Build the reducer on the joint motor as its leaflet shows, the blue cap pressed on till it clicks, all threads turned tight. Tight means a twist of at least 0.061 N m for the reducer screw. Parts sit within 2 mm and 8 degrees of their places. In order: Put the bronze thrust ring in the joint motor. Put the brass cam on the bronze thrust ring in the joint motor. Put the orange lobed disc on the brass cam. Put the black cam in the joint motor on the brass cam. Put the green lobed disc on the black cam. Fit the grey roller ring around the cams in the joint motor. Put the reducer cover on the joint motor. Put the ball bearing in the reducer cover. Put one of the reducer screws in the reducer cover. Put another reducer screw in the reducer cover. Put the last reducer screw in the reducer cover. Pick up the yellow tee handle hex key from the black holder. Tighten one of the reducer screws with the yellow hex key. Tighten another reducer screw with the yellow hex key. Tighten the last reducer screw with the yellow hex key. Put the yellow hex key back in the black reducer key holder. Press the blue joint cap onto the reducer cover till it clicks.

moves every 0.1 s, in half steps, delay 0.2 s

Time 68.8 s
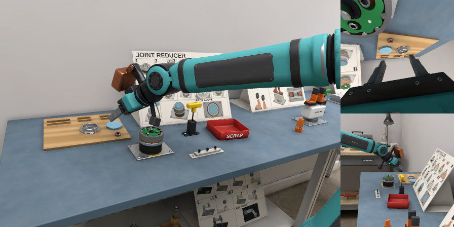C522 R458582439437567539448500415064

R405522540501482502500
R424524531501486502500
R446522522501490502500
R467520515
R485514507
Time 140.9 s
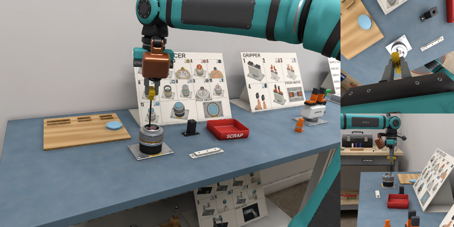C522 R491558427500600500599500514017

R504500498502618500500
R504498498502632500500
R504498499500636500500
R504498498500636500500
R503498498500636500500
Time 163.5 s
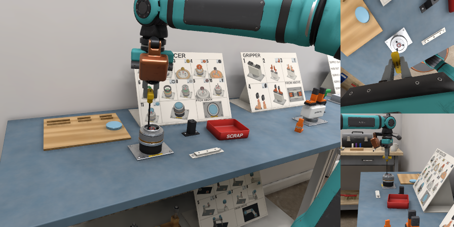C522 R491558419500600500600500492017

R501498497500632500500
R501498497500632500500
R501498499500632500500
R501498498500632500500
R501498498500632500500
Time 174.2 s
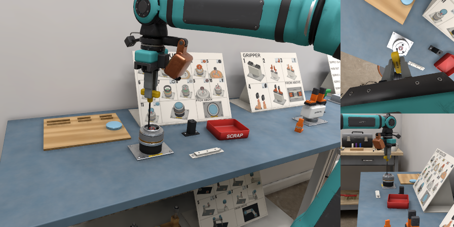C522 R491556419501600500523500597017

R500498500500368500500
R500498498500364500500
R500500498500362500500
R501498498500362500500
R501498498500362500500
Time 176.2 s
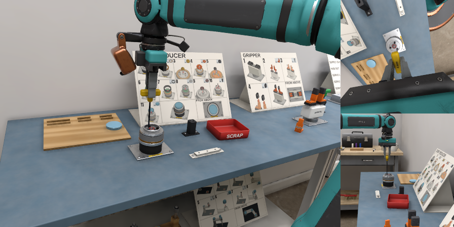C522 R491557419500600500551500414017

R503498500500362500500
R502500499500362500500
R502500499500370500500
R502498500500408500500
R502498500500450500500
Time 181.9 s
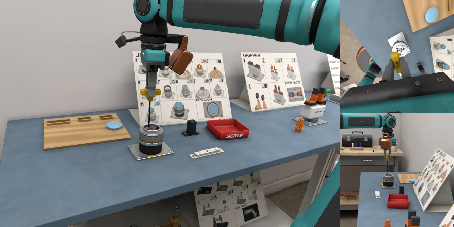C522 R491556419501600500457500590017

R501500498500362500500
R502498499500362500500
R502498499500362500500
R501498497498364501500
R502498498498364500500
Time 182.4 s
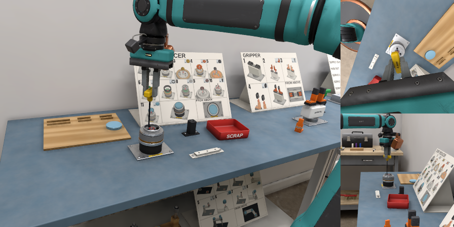C522 R491556419501600500401501511017

R502500498500364502500
R502500499499362502500
R504498497499362502500
R503498497500362500500
R503498498500362500500
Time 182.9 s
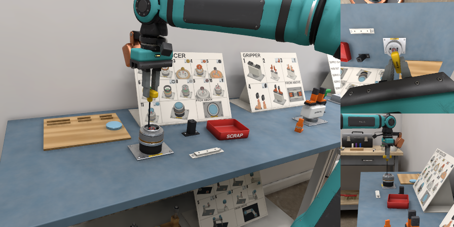C522 R491557419500600500438500422017

R502498499500362500500
R502498499500362500500
R502498498498362500500
R502498498498364500500
R503500499498364499500
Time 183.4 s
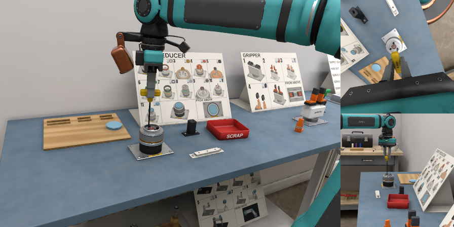C522 R491557419500600500543500410017

R503500499500362500500
R501500499500362500500
R502498499500362500500
R502498499500370500500
R502498500500408500500
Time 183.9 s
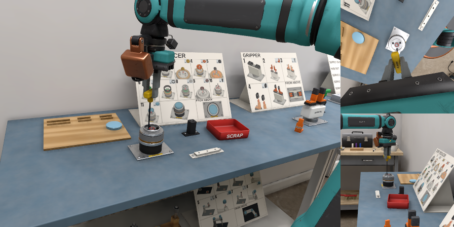C522 R491557419500600500598500479017

R502498500500450500500
hold
hold
hold
hold
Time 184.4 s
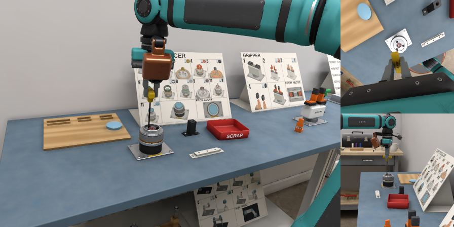C522 R491557419500600500598500520017

R501498496
R501500496
R501502496
R500504498
R502504498500498500500
R502504498500506500500
R502502498502544500500
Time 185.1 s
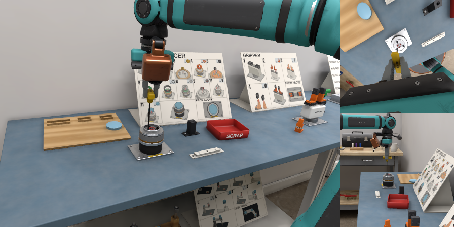C522 R491558419500600500598500520017

R502500498500588500500
R502498498500620500500
R502498498500632500500
R502498498500634500500
R501498497500636500500
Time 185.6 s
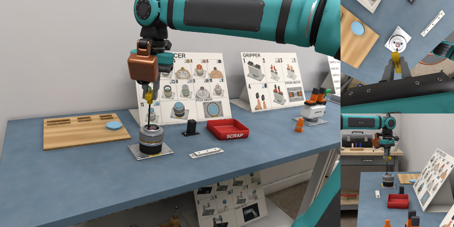C522 R491558419500600500588500452017

R502498499500636500500
R501498499500638500500
R501498498500636500500
R501498498500636500500
R502498498500636500500
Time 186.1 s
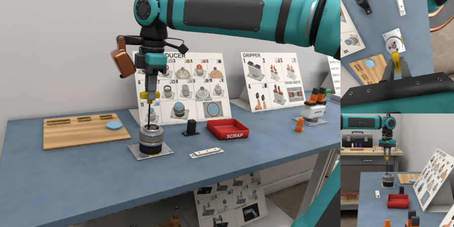C522 R491558419500600500517500401017

R502498498500638500500
R501498498500638500500
R501498497500636500500
R502498499500636500500
R501498499500636500500
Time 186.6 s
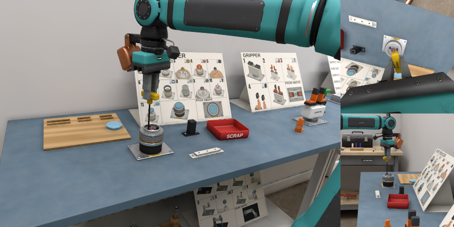C522 R491559419500600500426500433017

R501498498500638500500
R501498498500638500500
R500498498500636500500
R502498500500636500500
R502496499500636500500
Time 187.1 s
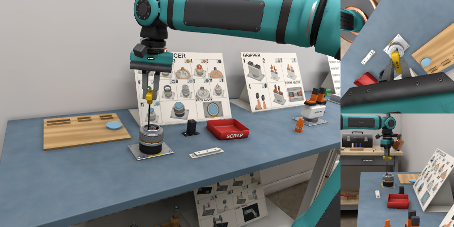C522 R491559419500600501404500527017

R502496499500638500500
R502496499500638500500
R501496498500636500500
R503496499500636500500
R502496499500632500500
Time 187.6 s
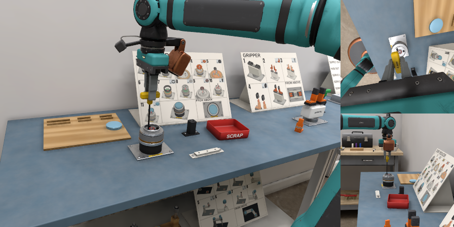C522 R491559419500600500472500596017

R502496498500610500500
R502496500500582500500
R502496499500548500500
hold
hold
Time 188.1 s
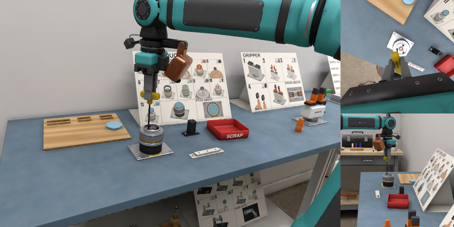C522 R491559419501600500544500590017

hold
hold
R502488499500486500500
R502482499500468500500
R502480499500430500500
R501490497501398502500
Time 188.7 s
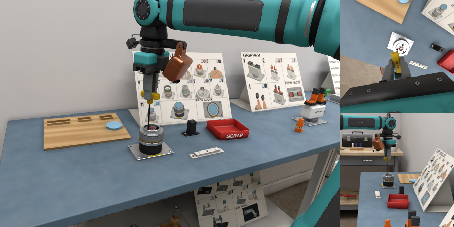C522 R491558419501600500543500590017

R501496497501374502500
R502498498500366500500
R500498498500364500500
R500498500500364500500
R501498498502364501500
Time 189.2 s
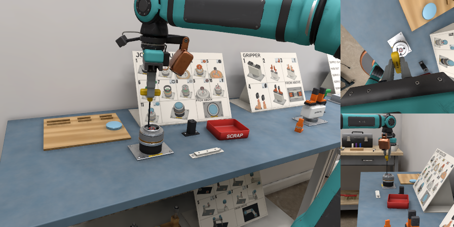C522 R491556419500600500457500590017

R501498498502362501500
R501498499501362501500
R502498499500362500500
R502500499500362500500
R502500498500362500500
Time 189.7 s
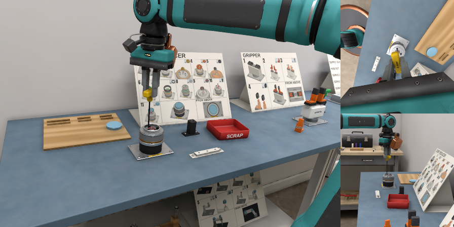C522 R491556419500600500402500521017

R502498496500362500500
R503498497500364500500
R502498496500364500500
R501498498499362502500
R502498499498362501500
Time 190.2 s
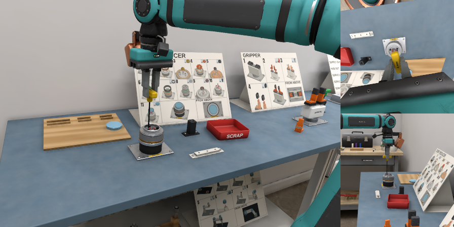C522 R491557419500600500430501428017

R502498499500362500500
R504500499500362500500
R502500498500362500500
R502498498500362500500
R503498499500362500500
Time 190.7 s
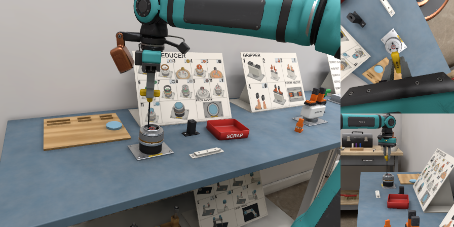C522 R491557419500600500524500403017

R503498499500362500500
R503498500499362499500
R502498499499362498500
R502498499500370500500
R502498498500408500500
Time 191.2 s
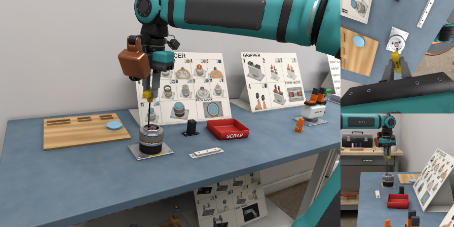C522 R491557419500600500595500469017

R502498498
hold
R502498498500496500500
R502498498500498500500
hold
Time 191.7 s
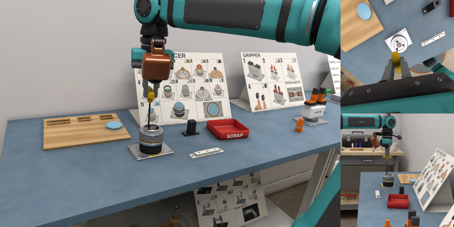C522 R491557419500600500598500519017

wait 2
R500500500
R500502502
R500504502
R502504500
R502504498
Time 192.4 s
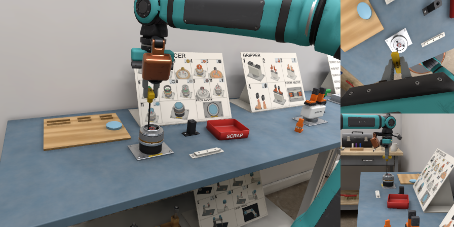C522 R491558419500600500598500520017

R502504498502506500500
R502502498502544500500
R502500498502586500500
R502498498502620500500
R502498500502632500500
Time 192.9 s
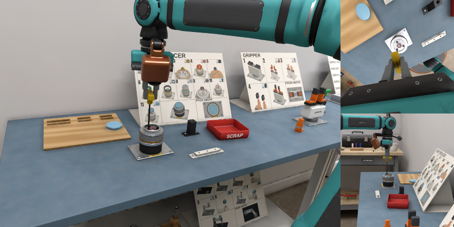C522 R491559419500600500600500507017

R502498500502636500500
R502498499500636500500
R502498499503636501500
R501498499503636500500
R501498498503636499500
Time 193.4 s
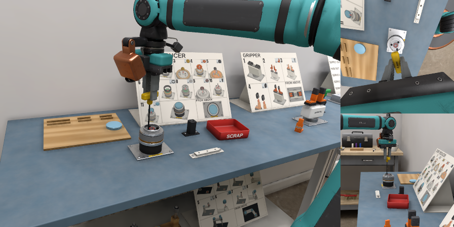C522 R491559419500600499562499422017

R500498500502638501500
R502498500502638500500
R502498500502636500500
R502498500502636501500
R502498499503636501500
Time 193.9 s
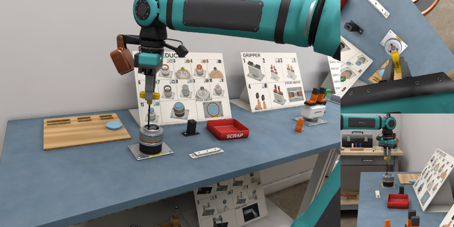C522 R491559419500600500467500406017

R502498499503636500500
R500498500503636500500
R500498500502636501500
R502498501502636501500
R502498500502636500500
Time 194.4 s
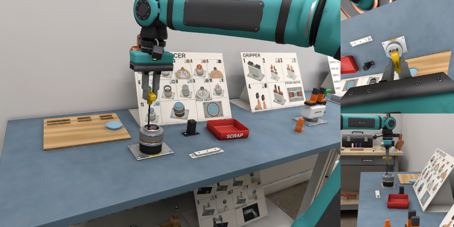C522 R491559419500600500403500477017

R502498500502636500500
R502498499502638499500
R502498499503638501500
R502496499501638502500
R501496498502636501500
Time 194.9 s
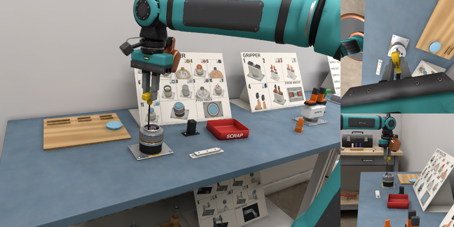C522 R491559419500600500428500570017

R503496499502636501500
R502496499502632501500
R502496500500610502500
R502496500500582502500
R502496499500546500500
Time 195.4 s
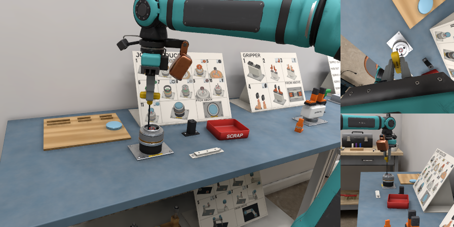C522 R491559419500600501519499598017

R502496499502522499500
hold
hold
hold
R502488499501486502500
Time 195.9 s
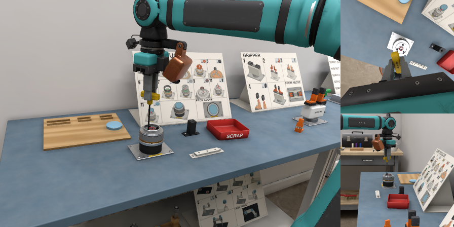C522 R491559419501600500546500589017

R502482499501468502500
R502480499500430500500
R502490499500398500500
R500496500500376500500
R500498498500368500500
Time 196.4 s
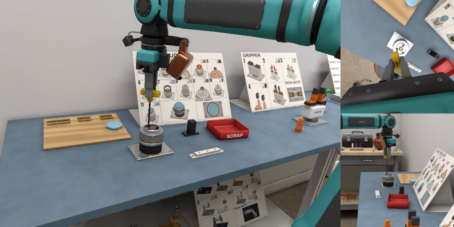C522 R491557419500600500514500599017

R500498498500364500500
R500498498500362500500
R501498498500362500500
R501498498500364500500
R502498499501364502500
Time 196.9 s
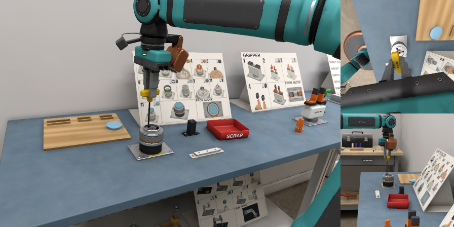C522 R491557419500600500425500566017

R502500499501364502500
R501500497500362500500
R502498498500362500500
R502498498500362500500
R502498499500362500500
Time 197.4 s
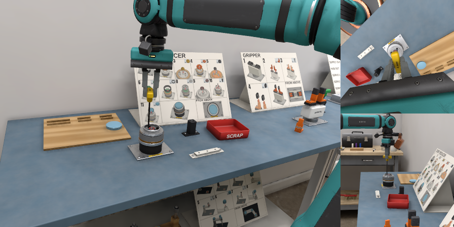C522 R491557419500600500408500462017

R504498497500362500500
R503498497500362500500
R503498498498362501500
R502500499498362501500
R502500499498362501500
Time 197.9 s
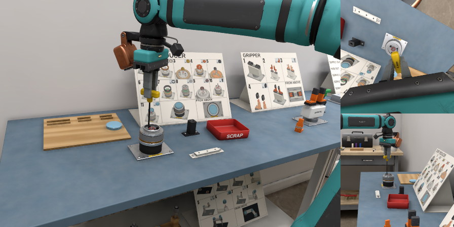C522 R491557419500600500474500403017

R502500500500362500500
R502498498500364500500
R503498499500364500500
R503498499500362500500
R503498500500362500500
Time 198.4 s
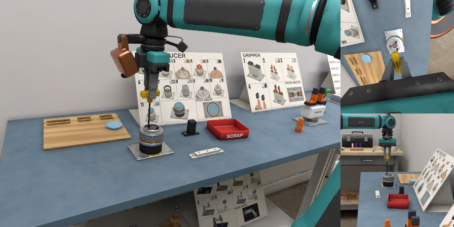C522 R491557419500600500568500427017

R502498499500362500500
R502498499500370500500
R502498500500408500500
R502498500500450498500
R502498498
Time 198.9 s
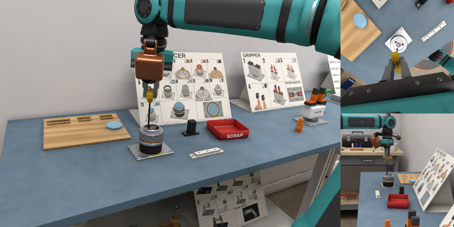C522 R491557419500600500599500512017

hold
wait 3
R500500498
R500502498
R500504498
R502504498
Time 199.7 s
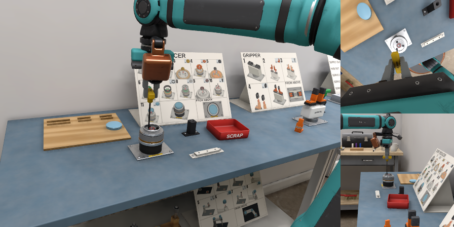C522 R491558419501600500598499520017

R502504498500506502500
R502502498500544502500
R502500498502588500500
R500498498502620500500
R500498498502632500500
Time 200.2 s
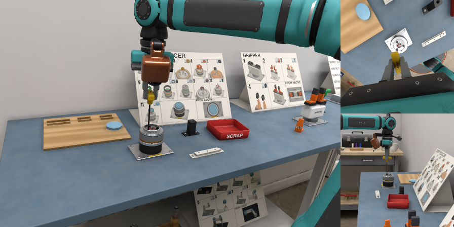C522 R491559419500600500600500507017

R502498500500636500500
R502498499501636502500
R502498499501638502500
R501498499501638501500
R501498498500638500500
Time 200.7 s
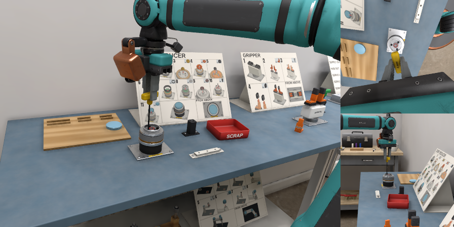C522 R491559419500600500554500416017

R501498498500638500500
R500498498502636500500
R502498498502636500500
R502498500502636500500
R502498499500638500500
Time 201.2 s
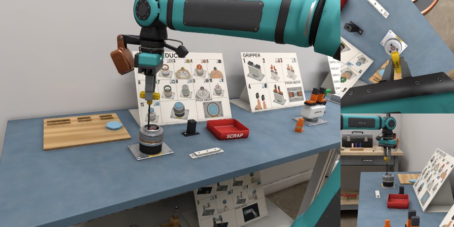C522 R491559419500600500466500406017

R502498499500638500500
R501498498500638500500
R503498499500638500500
R502498501500638500500
R502498500500638500500
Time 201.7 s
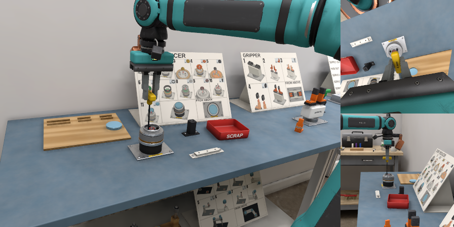C522 R491559419500600500402500479017

R502498500502632500500
R502498499502610499500
R502498499502582499500
R502498499500548500500
hold
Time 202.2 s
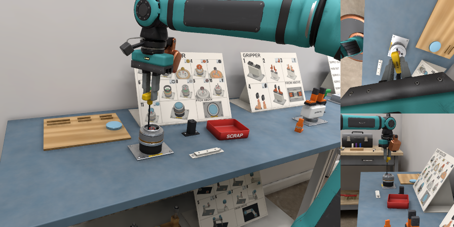C522 R491559419500600500425500566017

hold
hold
hold
R501498498500530500508
R501498498500560500500
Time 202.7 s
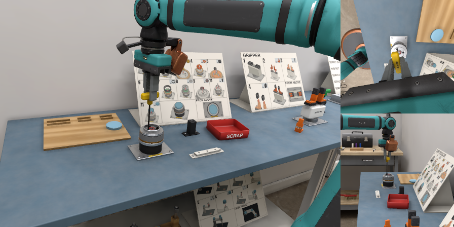C522 R491559419500600500435500576017

R501498498500582500500
R503498499500588500500
R503496499500588500500
R503496499500590500500
R502496498500590500500
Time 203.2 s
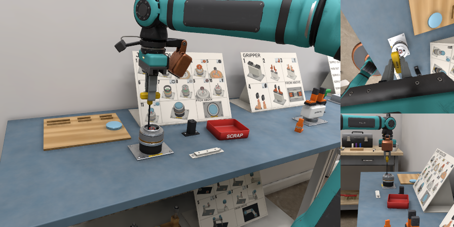C522 R491559419500600500476500597017

R502496498500586500500
R502496500500572500500
R502496500500556500500
R502496499500534500500
hold
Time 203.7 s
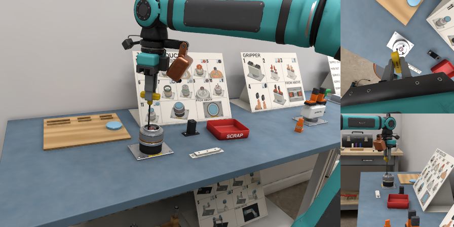C522 R491559419500600500540500592018

hold
hold
hold
R502496499500484500490
R502496499500470500500
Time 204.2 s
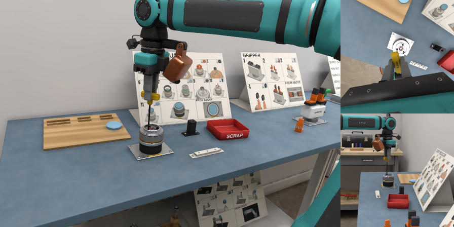C522 R491559419500600500546500589018

R502496499500468500500
R502494499
R501488497502488499500
R501484497502486499500
R501486497500450500500
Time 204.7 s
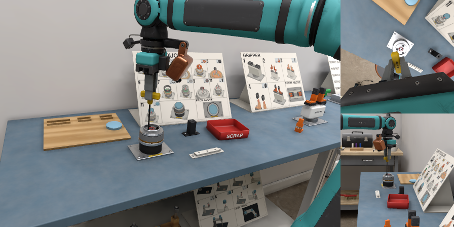C522 R491558419500600500531500595017

R502492499500408500500
R500498500500376500500
R500500500500364500500
R500500498500362500500
R501500498500360500500
